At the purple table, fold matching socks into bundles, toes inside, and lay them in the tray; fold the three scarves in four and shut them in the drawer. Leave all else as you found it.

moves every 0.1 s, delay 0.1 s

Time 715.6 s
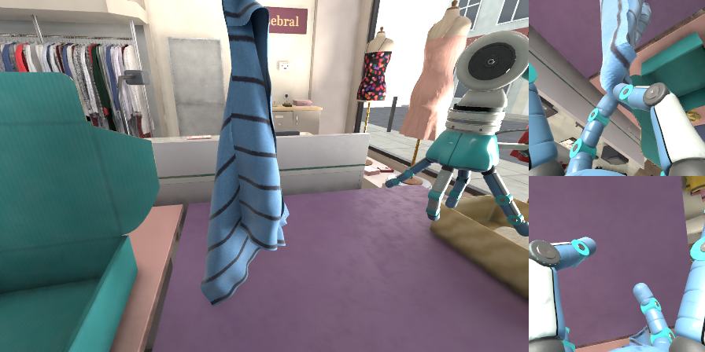C522 R573544334500600500417500444052t500467623i592500612m500532623r408500612e619490279 L491472330495598520530521407000t500505622i592500612m500493622r408500612e435451291 E497522

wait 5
R498500498499507504500t500504500m500496500
R496500496498513508500t500505500m500495500
R496501495497515510500t500505500m500495500
R496501496497516509500t500505500m500495500
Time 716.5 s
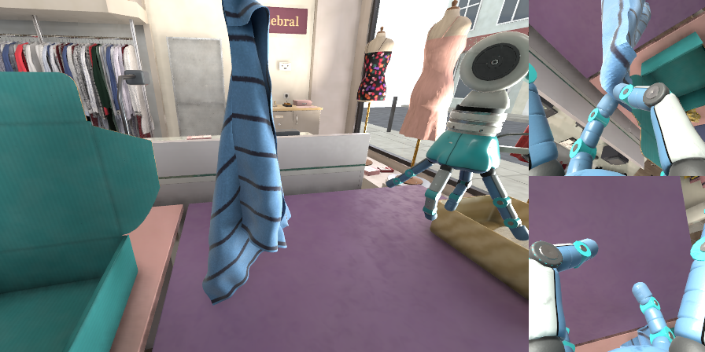C522 R571544333494600499412494453047t500470623i592500612m500530623r408500612e620492278 L491472330495598520530521407000t500505622i592500612m500493622r408500612e435451291 E497522

R496501496497516509500t500504499m500495499
R496500495497515510500t500510496i502500498m500487495r498500498
R496501495497515509500t500503499i504500496m500496499r496500496
R496501496497515509500t500506498i503500498m500492497r498500498
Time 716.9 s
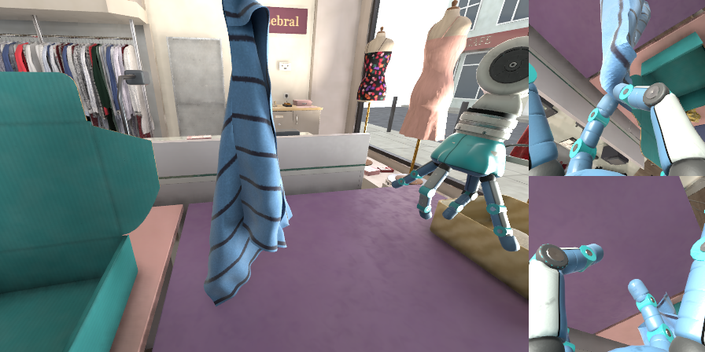C522 R569545332479598497405479475033t500477622i592500612m500523622r408500612e622495274 L491472330495598520530521407000t500505622i592500612m500493622r408500612e435451291 E497522

R496501496497515509500t500496502i505500496m500505502r495500496
R496501495497515509500i505500495m500505502
R496501495497515510500i503500497
R496501495497515510500
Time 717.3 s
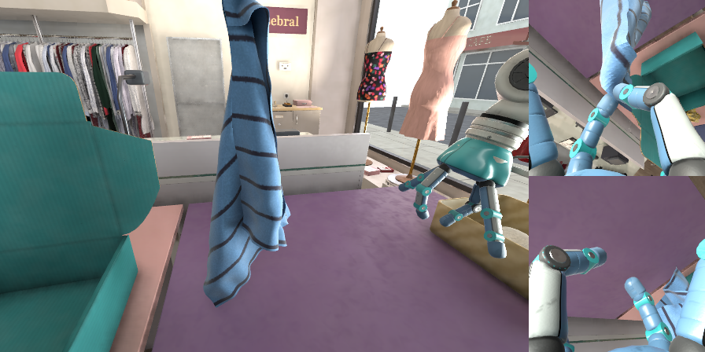C522 R567546330465594499406465499031t500477622i595500610m500521622r406500611e625498270 L491472330495598520530521407000t500505622i592500612m500493622r408500612e435451291 E497522

R496501495496516509500i503500497
R495501495496516509500
R495501495497515509500i503500497
R496501495497515509500i503500497
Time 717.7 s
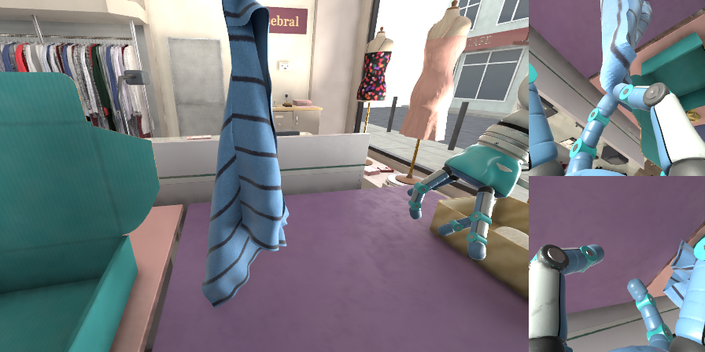C522 R565547329452588504415453523035t500476623i594500610m500524623r404500609e628501264 L491472330495598520530521407000t500505622i592500612m500493622r408500612e435451291 E497522

R496501495497515509500
R495501495497515510500
R495501496497515510500
R495502496495514510500
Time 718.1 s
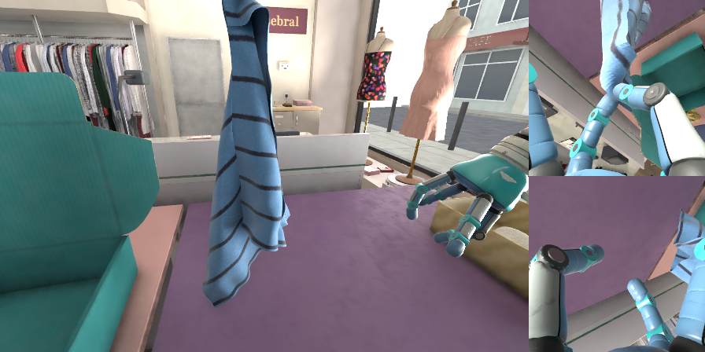C522 R563548327442581513430443544035t500476623i594500610m500524623r404500609e630505258 L491472330495598520530521407000t500505622i592500612m500493622r408500612e435451291 E497522

R493502496492511511500
R491502496490508512500
R491502497490507512500
R490502496489507512500
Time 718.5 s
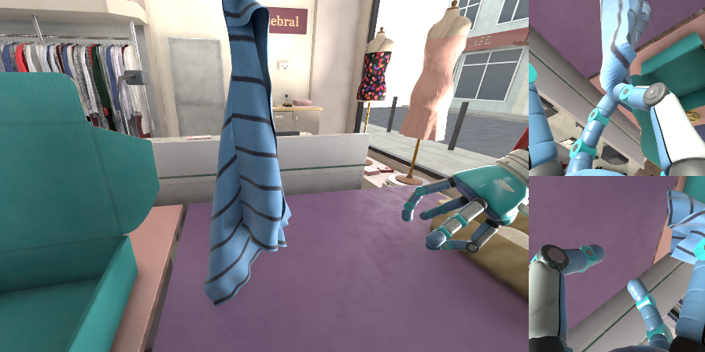C522 R559549326432572515450439561035t500476623i594500610m500524623r404500609e630509254 L491471330495598520530521407000t500505622i592500612m500493622r408500612e435451291 E497522

R490503496489507512500
R491503496489507513500
R491502496489507513500
R491503496489507512500
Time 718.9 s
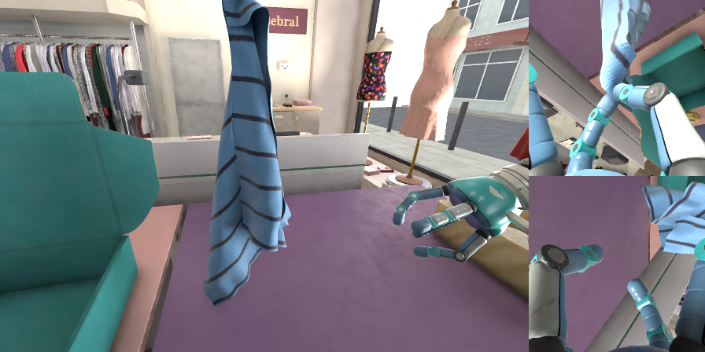C522 R555551324421560512469443576035t500476623i594500610m500524623r404500609e627515252 L491471330495598520530521407000t500505622i592500612m500493622r408500612e435451291 E497522

R490502497489507512500
R490502497489507513500
R490502496489507513500
R491503496489507513500e494512492
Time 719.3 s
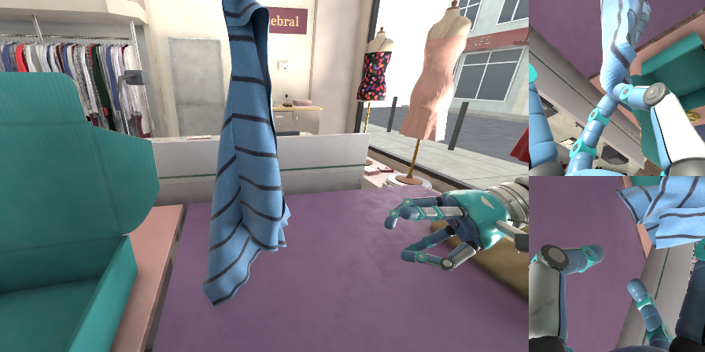C522 R550552323412546512488453587035t500476623i594500610m500524623r404500609e624521250 L491472330495598520530521407000t500505622i592500612m500493622r408500612e435451291 E497522

R491503496489507512500
R490503496489507512500
R490502496489507513500
R490502496489508513500
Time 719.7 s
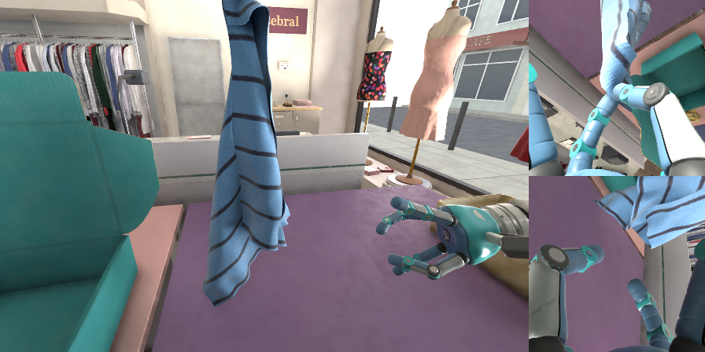C522 R546554322406531516505468595035t500476623i594500610m500524623r404500609e621526246 L491471330495598520530521407000t500505622i592500612m500493622r408500612e435451291 E497522

R490503496489508512500
R490503496489507512500
R491502496489507513500
R491502496490507512500
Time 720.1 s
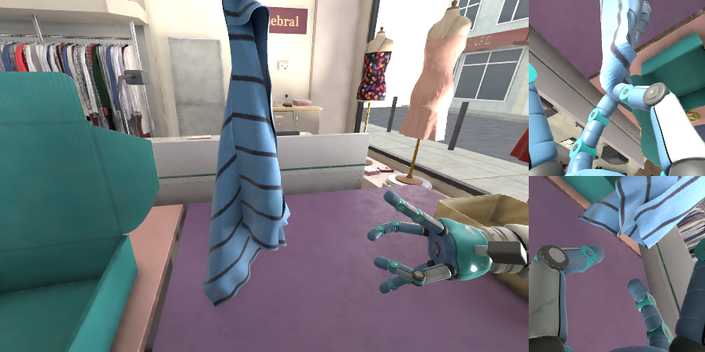C522 R541555321404516523521488597035t500476623i594500610m500524623r404500609e616533242 L491471330495598520530521407000t500505622i592500612m500493622r408500612e435451291 E497522

R494501497494504507500
hold
hold
hold
